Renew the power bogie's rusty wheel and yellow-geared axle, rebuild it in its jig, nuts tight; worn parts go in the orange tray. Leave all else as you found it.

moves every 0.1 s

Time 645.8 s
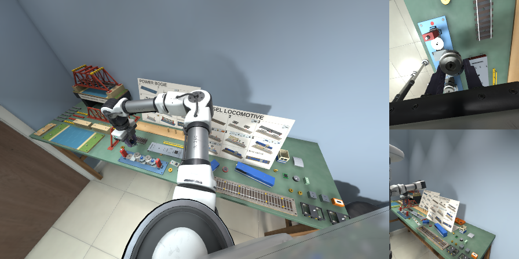C547 R415642352500600500528500596034e503566335

R488509478
R490516482
R494518489
R497515496
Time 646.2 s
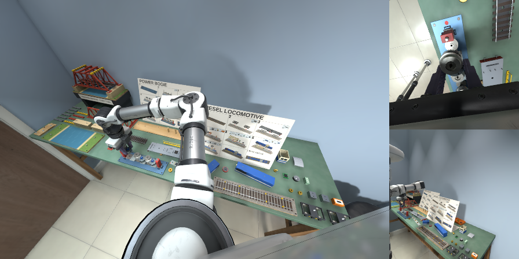C547 R411647344500600500528500596034e499569335

R500508500
R501503500
hold
hold
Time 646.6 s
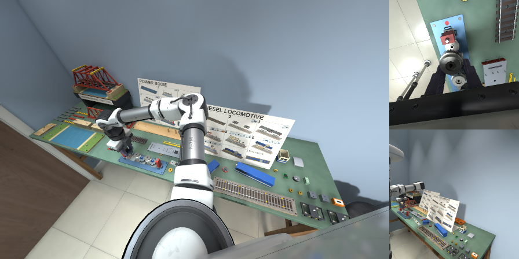C547 R411650344500600500528500596034e499570335

hold
R499501501500499501500
R499502501
R499503501500499501500
R499505501
